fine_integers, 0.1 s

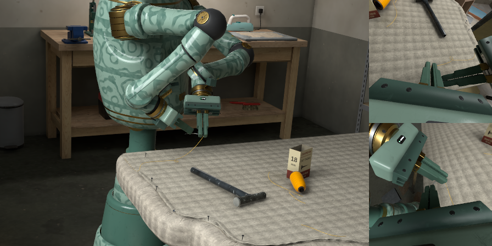R 295 -271 147, 55 61 -57, 74 -68 -1, 1. L 342 -268 144, 31 -64 -71, -90 -44 1, 5. Camera 916 -1975 705, -33 90 -28, 93 36 6
29451,-27069,14727,-22831,-9962,-11829,110,34181,-26845,14398,21885,-13519,9017,457

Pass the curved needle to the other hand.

29443,-27068,14740,-22830,-9960,-11835,441,34480,-27102,14624,21796,-13593,9313,161
